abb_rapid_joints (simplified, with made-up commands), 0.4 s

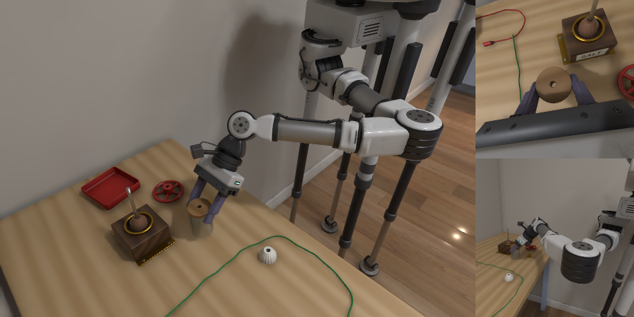R joints -88 90 90 130 -55 -69 117, 720 184 942, 62 17 -76, 26 -97 0, 55. Torso joints 634. Base. Camera 876 679 1502, -36 -69 -62, -88 47 -2
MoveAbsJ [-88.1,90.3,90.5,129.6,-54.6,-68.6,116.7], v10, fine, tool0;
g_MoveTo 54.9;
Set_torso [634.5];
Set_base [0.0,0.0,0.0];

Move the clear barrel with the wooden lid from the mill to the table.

MoveAbsJ [-88.1,89.1,92.4,129.6,-52.3,-68.1,116.2], v50, fine, tool0;
g_MoveTo 50.0;
Set_torso [633.5];
Set_base [-0.3,0.1,0.0];
